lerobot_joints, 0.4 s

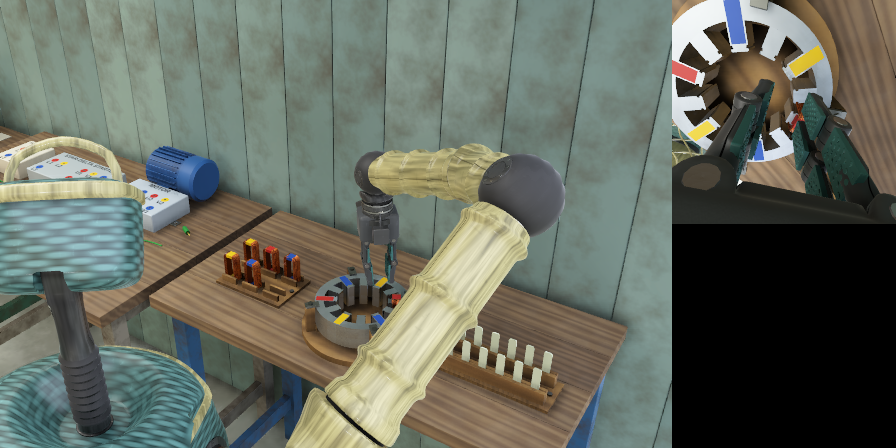R joints 136 33 37 97 -55 -68 22, 773 -233 135, 1 -4 -100, 31 -95 4, 31. Torso joints 499. Camera -534 -434 1007, 85 19 -50, 21 -98 -1
{"j1.pos": 136.3, "j2.pos": 32.6, "j3.pos": 37.5, "j4.pos": 97.4, "j5.pos": -54.6, "j6.pos": -68.4, "j7.pos": 21.7, "grip.pos": 28, "t1.pos": 499.2}

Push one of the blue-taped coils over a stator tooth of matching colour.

{"j1.pos": 130.1, "j2.pos": 26.3, "j3.pos": 44.4, "j4.pos": 90.1, "j5.pos": -53.4, "j6.pos": -70.7, "j7.pos": 6.4, "grip.pos": 28, "t1.pos": 498.2}
